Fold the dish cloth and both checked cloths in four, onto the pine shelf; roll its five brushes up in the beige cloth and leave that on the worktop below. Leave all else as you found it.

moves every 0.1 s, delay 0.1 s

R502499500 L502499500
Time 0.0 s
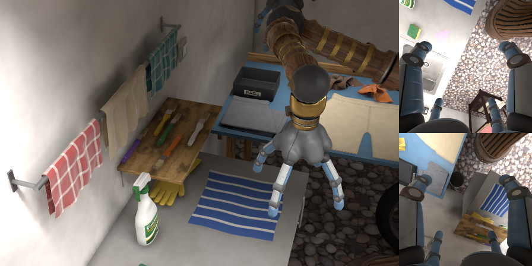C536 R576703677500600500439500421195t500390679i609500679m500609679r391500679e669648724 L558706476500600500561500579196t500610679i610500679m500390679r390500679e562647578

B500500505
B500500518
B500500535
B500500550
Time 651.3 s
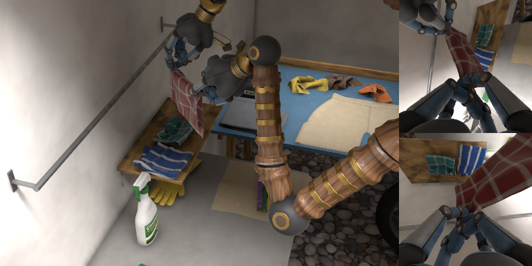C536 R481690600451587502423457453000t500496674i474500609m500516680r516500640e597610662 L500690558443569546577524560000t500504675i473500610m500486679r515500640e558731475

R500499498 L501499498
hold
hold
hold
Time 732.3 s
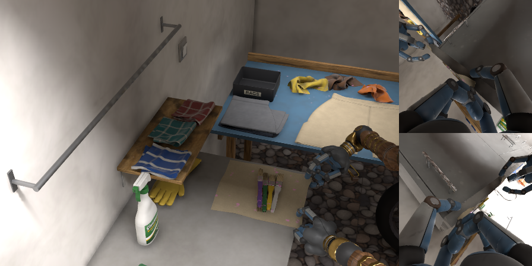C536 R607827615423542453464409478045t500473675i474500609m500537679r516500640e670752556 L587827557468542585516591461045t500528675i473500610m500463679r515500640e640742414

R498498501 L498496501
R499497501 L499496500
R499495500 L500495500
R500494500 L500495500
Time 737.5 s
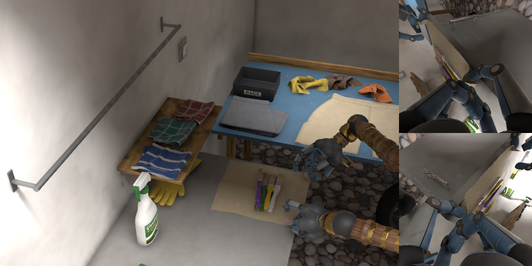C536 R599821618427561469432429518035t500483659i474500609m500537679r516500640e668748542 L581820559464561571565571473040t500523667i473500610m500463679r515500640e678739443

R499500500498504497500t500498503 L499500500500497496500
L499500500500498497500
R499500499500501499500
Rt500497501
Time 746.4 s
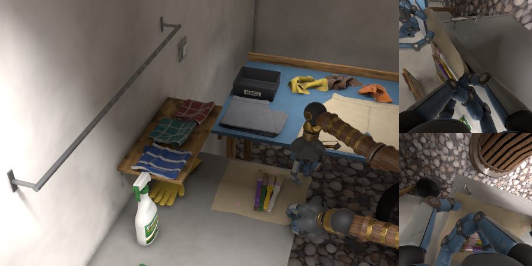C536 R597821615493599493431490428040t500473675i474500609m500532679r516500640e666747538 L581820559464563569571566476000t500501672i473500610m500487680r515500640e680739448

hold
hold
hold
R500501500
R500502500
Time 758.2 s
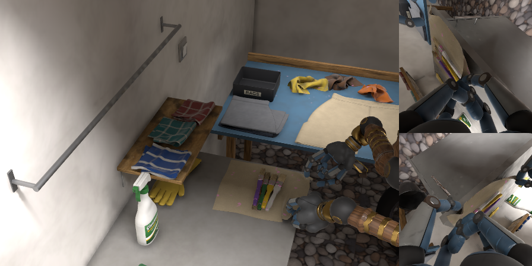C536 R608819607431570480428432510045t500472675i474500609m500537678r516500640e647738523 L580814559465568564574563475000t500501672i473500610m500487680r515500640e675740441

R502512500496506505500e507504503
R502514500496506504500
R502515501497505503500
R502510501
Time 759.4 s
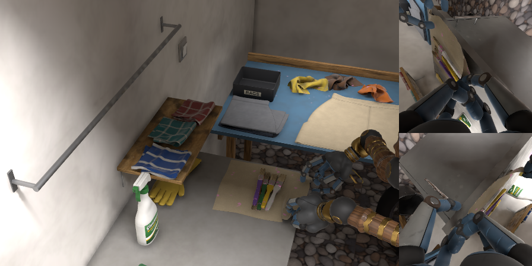C536 R604826607425563483434428522045t500472675i474500609m500537678r516500640e649739525 L580814559465568564574563475000t500501672i473500610m500487680r515500640e675741441

R492505499
R494506499
Re496500502
hold
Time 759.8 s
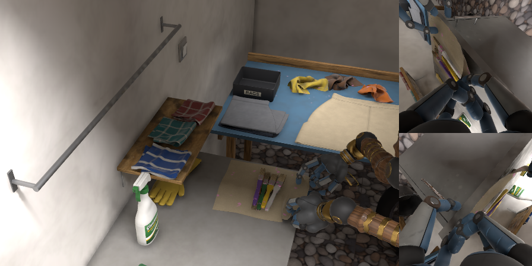C536 R601828606425563483434428522045t500472675i474500609m500537678r516500640e649740525 L580814559465568564574563475000t500501672i473500610m500487680r515500640e675741441

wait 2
R500500500
R500501500
hold
R501501500
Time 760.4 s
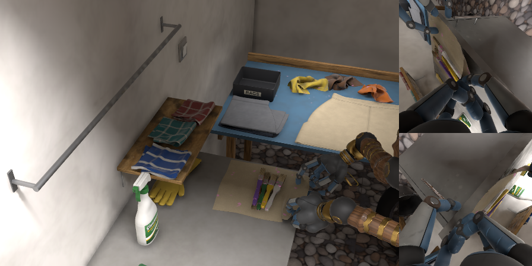C536 R600829607425563483434428522045t500472675i474500609m500537678r516500640e648739525 L580814559465568564574563475000t500501672i473500610m500487680r515500640e675741441

R501502500
hold
R501501500
hold
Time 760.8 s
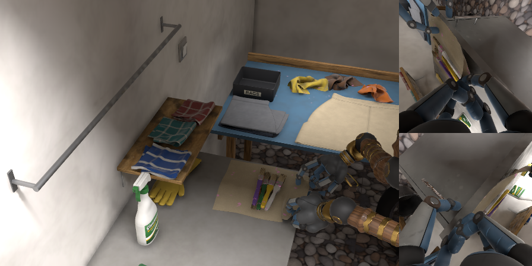C536 R600829607425563483434428522045t500472675i474500609m500537678r516500640e648740525 L580814559465568564574563475000t500501672i473500610m500487680r515500640e675741441

hold
R500501500
hold
Rm500499501
Rm499498501
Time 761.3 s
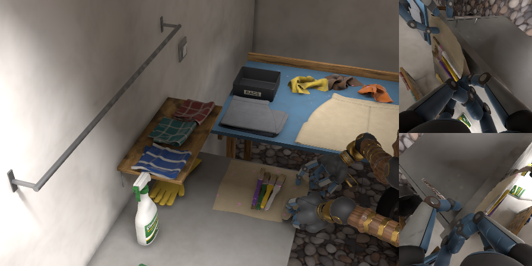C536 R601830607424563483434428522047t500472675i474500609m500539679r516500640e648740526 L580814559465568564574563475000t500501672i473500610m500487680r515500640e675741441

Rm499497501
Rm499495500
Rm498494499
R501501499m498494498
R502501498m498494497
R503501498m498495497
R505501499m498496497
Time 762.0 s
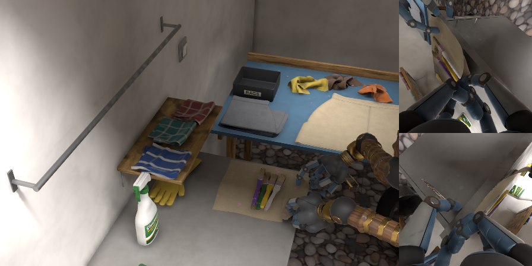C536 R601830606424563483435427522046t500472675i474500609m499538680r516500640e648740525 L580814559465568564574563475000t500501672i473500610m500487680r515500640e675741441

R506501499m499495497
R506501498
R506501498m501494498
R507501498m502493498
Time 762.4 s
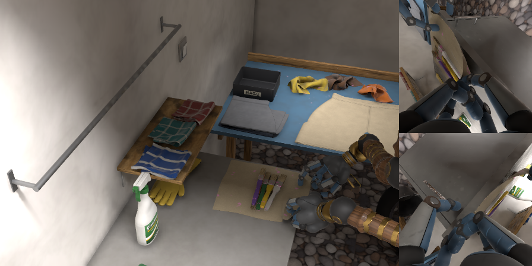C536 R603830606424563483435427522046t500472675i474500609m499538678r516500640e648740525 L580814559465568564574563475000t500501672i473500610m500487680r515500640e675741441

R507501498m502492499
R506501498
R505501499m500492499
R504502499m499491498
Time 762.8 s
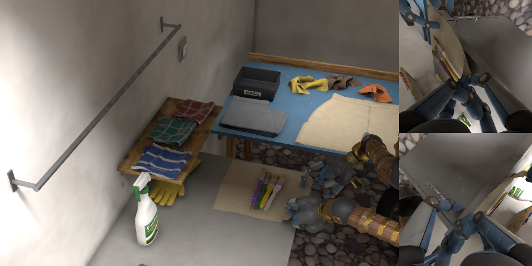C536 R605830605424563483435427522046t500472675i474500609m502538680r516500640e649739524 L580814559465568564574563475000t500501672i473500610m500487680r515500640e675741441

R503502499m497490497
R502501499499500499500m495489496
Rm494490496
Rm493490496
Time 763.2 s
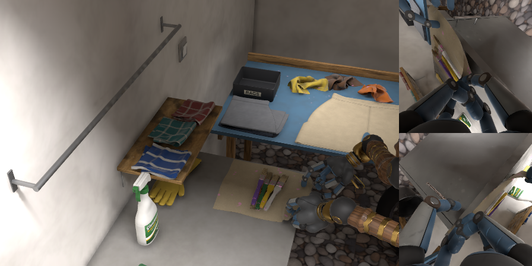C536 R606830604424563483435428522046t500472675i474500609m501538680r516500640e649739524 L580814559465568564574563475000t500501672i473500610m500487680r515500640e675741441

R502502501m493491496
R502502501
hold
Rm495490496
Rm496490496
Rm497489495
Rm498488495
Rm499488495
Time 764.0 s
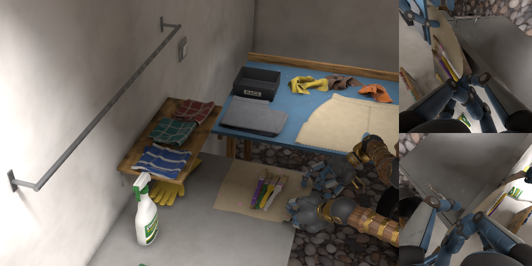C536 R606830604424563482435427522046t500472675i474500609m499538679r516500640e649739524 L580814559465568565574563475000t500501672i473500610m500487680r515500640e675741441

R501501501
R499499502m500488496
R498498503m500489497
R497497503m500492499
R495496504m498497500
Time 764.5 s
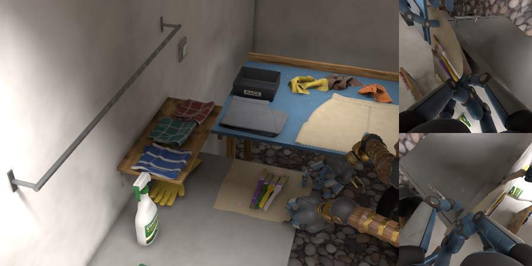C536 R605829605424563482435428522042t500472675i474500609m501534677r516500640e649739524 L580814559465568564574563475000t500501672i473500610m500487680r515500640e675741441

R493496505m497503502
R493497505m498508503
R494496504m500507502
R497494503m501504500
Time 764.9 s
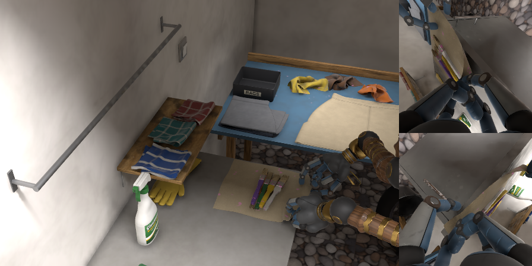C536 R603828607425563482434428522040t500472675i474500609m499532678r516500640e649740525 L580814559465568564574563475000t500501672i473500610m500487680r515500640e675741441

R500493502
R502492501e496499499
R502492501
R502493501
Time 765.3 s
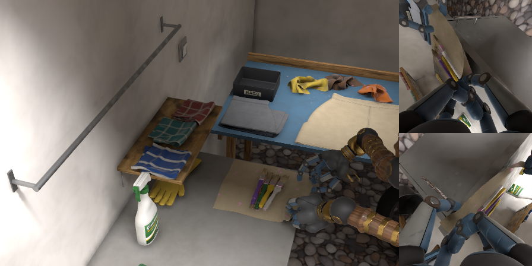C536 R602825608425564482434428522045t500472675i474500609m499537679r516500640e649740525 L580814559465568564574563475000t500501672i473500610m500487680r515500640e675741441

R502494500
R502496500
hold
hold
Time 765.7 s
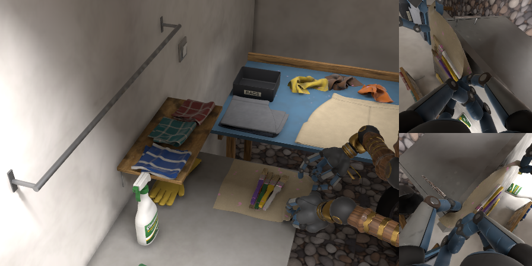C536 R602822608425564483434428522045t500472675i474500609m500537679r516500640e649739524 L580814559465568564574563475000t500501672i473500610m500487680r515500640e675741441

Rt500507500m500493500
Rt500505504m500494501
Rt500505504m500494501
Rt500505503m501494500
Rt500508501m501494500
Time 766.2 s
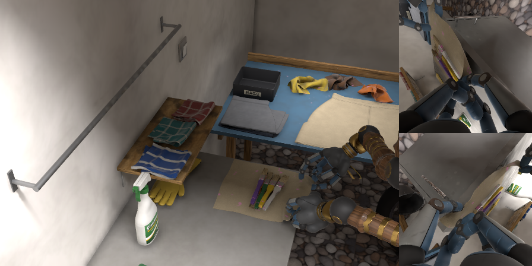C536 R602822608425564482434428522035t500477678i474500609m499532680r516500640e649739524 L580814559465568564574563475000t500501672i473500610m500487680r515500640e675741441

Rt500511498m500494500
Rt500513496m500494500
Rt500513495m500494500
Rt500515493m500494500
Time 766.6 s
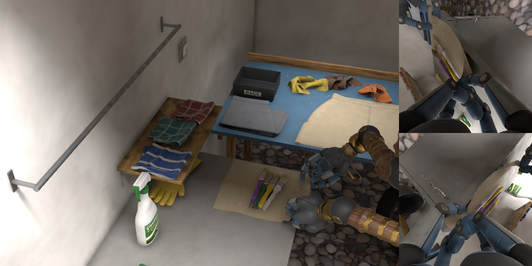C536 R602822608425564482434428522018t500488678i474500609m500525680r516500640e649739524 L580814559465568564574563475000t500501672i473500610m500487680r515500640e675741441

Rt500520488m500494500
Rt500519488m500494500
Rt500508494m500492499
Rt500496502m500490497
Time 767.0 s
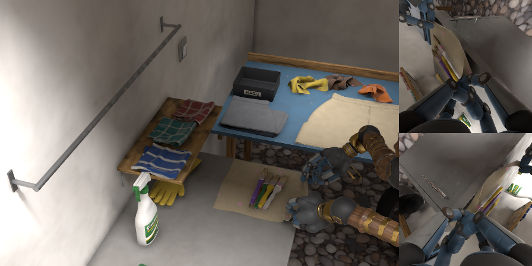C536 R602822608425564482434428522000t500506669i474500609m500521681r517500640e649739524 L581814559464568564574563475000t500501672i473500610m500487680r515500640e675741441

Rt500493503m500489495
Rt500494504m500488494
Rm500488494
Rm500489495
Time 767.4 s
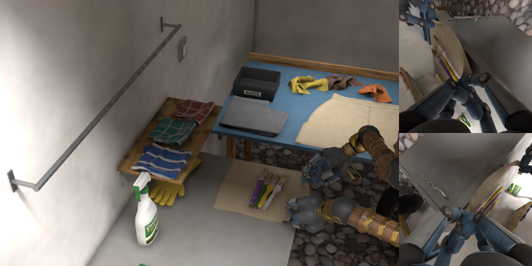C536 R602822608425564482434428522000t500500671i474500609m500516680r516500640e649739524 L580814559465568564574563475000t500501672i473500610m500487680r515500640e675741441

Rt500499501m500489495
Rm500488494
Rm500489494
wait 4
R500497500500500499500 L500499499
R500493499500500498500 L499498499499500499500
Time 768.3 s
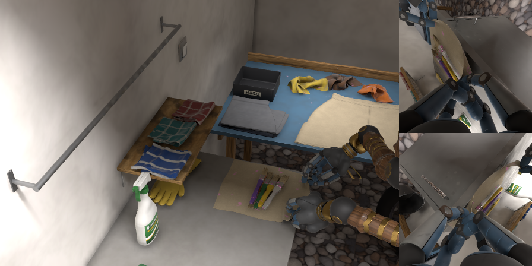C536 R602822608425564483434428523000t500499673i474500609m500514680r516500640e649739524 L580814559465568564574563475000t500501672i473500610m500487680r515500640e675741441

R500491499500501497500 L499497499
R500491500499501496500 L499496499499499498500
R499490500499500496500 L498496499499499498500
R499489500499500496500 L498496499499500498500
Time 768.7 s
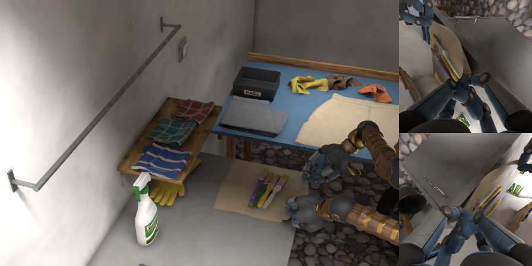C536 R602819608428567483431432524000t500499673i474500609m500514680r516500640e648738522 L580813558466569563575561474000t500501672i473500610m500487680r515500640e675741441

R499489500499501496500 L498496499498500498500
R499490500499501495500e496496496 L498495499498499498500
R498490500499501495500e496497496 L498494500499499498500
R497490501499501494500e498498497 L498494500498499497500
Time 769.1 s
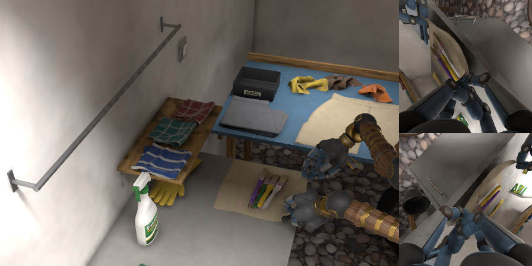C536 R602814608433572482426438526000t500499673i474500609m500514680r516500640e648737520 L579811558467572561577558474000t500501672i473500610m500487680r515500640e674741443

R497490501499500494500e499499498 L498494500497500496500
R496491501499500494500 L498494501498500495500
R495492501499500494500 L498494501498499494500
R494492502499501494500 L497493501497499494500
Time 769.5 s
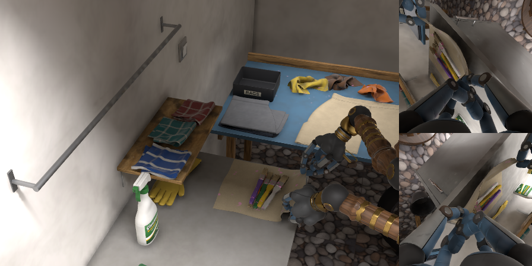C536 R600811609439577482421444527000t500499673i474500609m500514680r516500640e647736519 L578809558471575559580553473000t500501672i473500610m500487680r515500640e673742445

R493493502499501493500 L497492501497500494500
R492493503500500493500 L498492502497500494500
R491493503499500494500 L498492502497500494500
R491493503499501494500 L497492501497500494500
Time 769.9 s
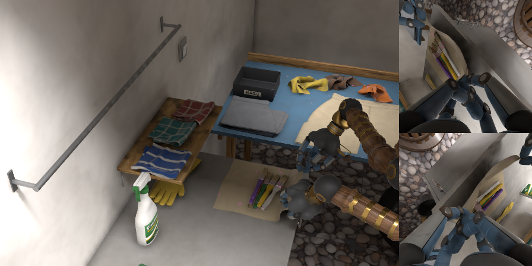C536 R597807610448584481416454528000t500498673i474500609m500514680r516500640e648737520 L576806559478581555586543471000t500501672i473500610m500487680r515500640e668745449

R491493503499501494500e496503505 L496492501497500494500
R491492503499501494500 L496493501497500494500
R491492503500501494500 L495493502497500494500
R490493503500500494500 L493493503497500494500
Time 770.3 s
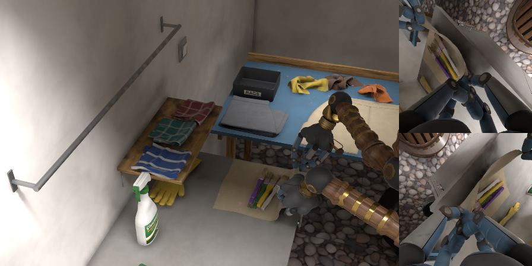C536 R592804611457588481412463530000t500498673i474500609m500514680r516500640e647738523 L575803559486585551589534470000t500501672i473500610m500487680r515500640e663748452

R490494503500500494500 L491493504497500495500
R490494503500500495500 L491494504497500495500
R490494503500500496500 L490494503497500496500
R491494503500501496500 L489494503497500496500
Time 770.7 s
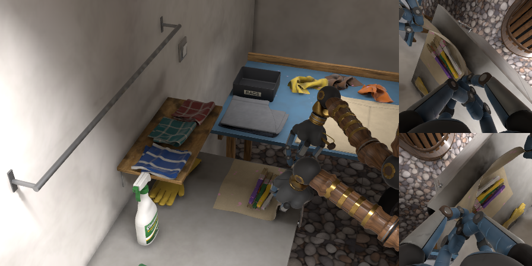C536 R588802613465592481409471530000t500498673i474500609m500514680r516500640e647741527 L571800561492588547592525469000t500501672i473500610m500487679r515500640e654751457

R491495503500501496500e495504510 L490495503498500496500
R492495503500500496500 L491496503498500497500
R493496502500500497500 L492496503498500497500
R494496501500500498500 L493496503499500497500
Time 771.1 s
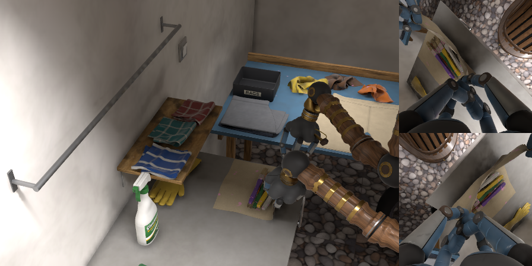C536 R584800614471594481408477531000t500498673i474500609m500514680r516500640e646743532 L566798562496590544593519468000t500501672i473500610m500487679r515500640e645753461

L496498501
R500499500
hold
hold
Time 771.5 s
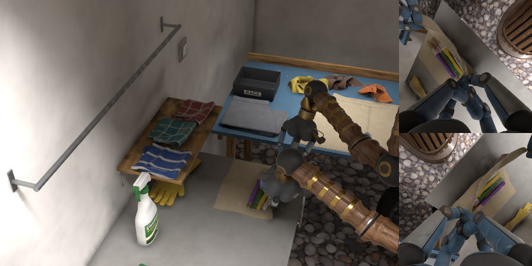C536 R582799615472594481407479531000t500498673i474500609m500514680r516500640e646744534 L564798563499590544593517468000t500501672i473500610m500487679r515500640e641754463

hold
hold
hold
R499498500499500499500 L499498500
R497496501 L498497500499500499500
